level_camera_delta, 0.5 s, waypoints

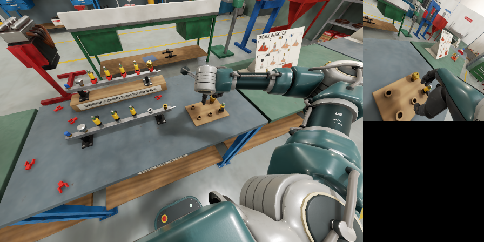R 131 413 446, -1 99 14, 65 -10 76, 52, tips 15 13 124, 24 80 125, 6 80 125, -10 40 66, -22 39 59. Base. Camera 555, 0 80 60, 100 0 0

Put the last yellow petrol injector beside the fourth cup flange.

R580519515486575504499t500500500i500500500m500500500r500500500l500500500 B500500500
